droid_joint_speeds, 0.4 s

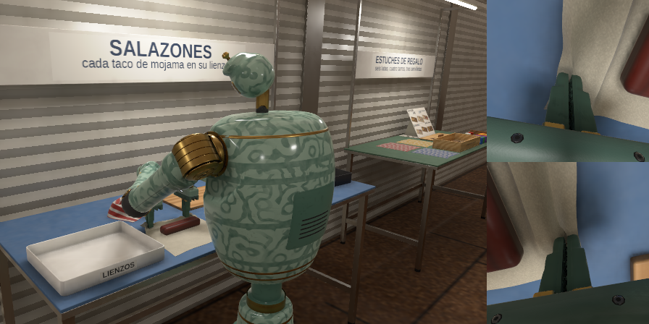R joints 44 -7 -24 67 141 131 67, 532 -75 26, 4 0 -100, 100 1 4, 2. L joints 55 11 -53 70 82 -117 -7, 533 97 26, 4 0 -100, -100 -2 -4, 2. Torso joints 403. Base. Camera -770 867 643, 70 -68 -24, -69 -72 2

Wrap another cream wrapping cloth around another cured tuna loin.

[-0.16, 0.16, -0.18, 0.63, -0.15, 0.33, -0.04, 0.99, -0.06, 0.18, -0.04, 0.60, 0.07, -0.22, 0.41, 0.99, 0.000, 0.000, 0.000, 0.000]
